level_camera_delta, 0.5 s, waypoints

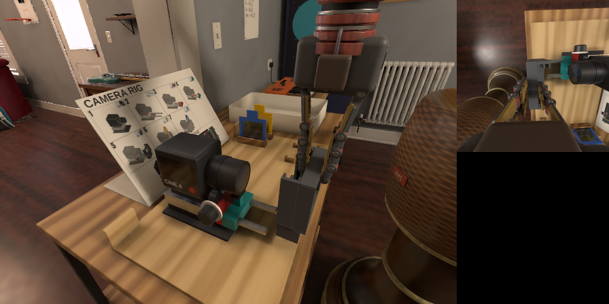R 128 197 292, -2 100 2, -87 -3 49, 22. Camera 394, -3 50 87, 100 6 0

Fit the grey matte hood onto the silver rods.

R488514494499500501489
